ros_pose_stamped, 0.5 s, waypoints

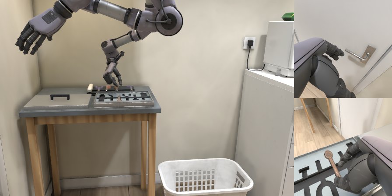R 195 -279 90, -53 23 -81, 52 85 -10, 11, tips 15 28 124, 22 65 125, 5 44 74, -11 40 66, -27 37 60. L 370 293 369, 50 -42 -76, -49 -86 16, 96, tips 15 12 123, 26 -105 124, 5 -106 125, -16 -106 122, -40 -102 103. Base. Camera -90 1201 439, 8 -96 -28, -100 -8 1
right_pose: {position: {x: 0.1947, y: -0.2789, z: 0.0903}, orientation: {x: -0.272, y: -0.912, z: -0.038, w: 0.303}}
right_gripper: {position: 0.0110}
right_thumb: {thumb_x: 0.0152, thumb_y: 0.0283, thumb_z: 0.1238}
right_index: {index_x: 0.0221, index_y: 0.0651, index_z: 0.1253}
right_middle: {middle_x: 0.0050, middle_y: 0.0436, middle_z: 0.0740}
right_ring: {ring_x: -0.0113, ring_y: 0.0397, ring_z: 0.0657}
right_little: {little_x: -0.0270, little_y: 0.0374, little_z: 0.0597}
left_pose: {position: {x: 0.3702, y: 0.2931, z: 0.3695}, orientation: {x: 0.912, y: -0.214, z: 0.311, w: 0.159}}
left_gripper: {position: 0.0960}
left_thumb: {thumb_x: 0.0150, thumb_y: 0.0120, thumb_z: 0.1231}
left_index: {index_x: 0.0259, index_y: -0.1055, index_z: 0.1244}
left_middle: {middle_x: 0.0050, middle_y: -0.1062, middle_z: 0.1253}
left_ring: {ring_x: -0.0161, ring_y: -0.1064, ring_z: 0.1217}
left_little: {little_x: -0.0397, little_y: -0.1020, little_z: 0.1032}
base: {forward: 0.0000, left: 0.0000, turn_left: 0.000}

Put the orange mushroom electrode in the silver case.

right_pose: {position: {x: 0.2039, y: -0.3075, z: 0.0909}, orientation: {x: 0.108, y: -0.934, z: 0.092, w: 0.328}}
right_thumb: {thumb_x: 0.0153, thumb_y: 0.0286, thumb_z: 0.1239}
right_index: {index_x: 0.0220, index_y: 0.0651, index_z: 0.1253}
right_middle: {middle_x: 0.0050, middle_y: 0.0436, middle_z: 0.0739}
right_ring: {ring_x: -0.0115, ring_y: 0.0399, ring_z: 0.0652}
right_little: {little_x: -0.0273, little_y: 0.0373, little_z: 0.0591}
left_pose: {position: {x: 0.3700, y: 0.2932, z: 0.3695}, orientation: {x: 0.912, y: -0.214, z: 0.311, w: 0.160}}
left_index: {index_x: 0.0259, index_y: -0.1054, index_z: 0.1244}
base: {forward: -0.0001, left: 0.0000, turn_left: 0.000}
